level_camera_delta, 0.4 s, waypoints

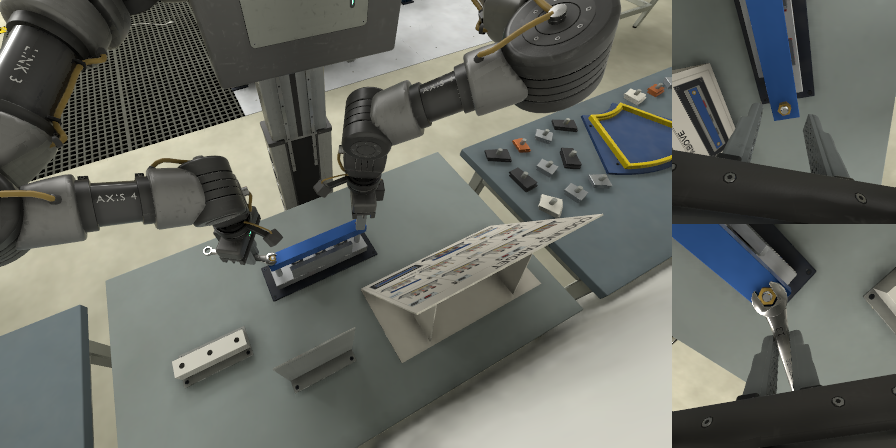R -197 611 301, 0 100 -1, -15 -1 -99, 14. L 48 590 392, 0 100 0, -4 0 100, 42. Base. Camera 741, -1 85 53, 100 1 0

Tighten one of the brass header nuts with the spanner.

R500500504501507500486 L500500500
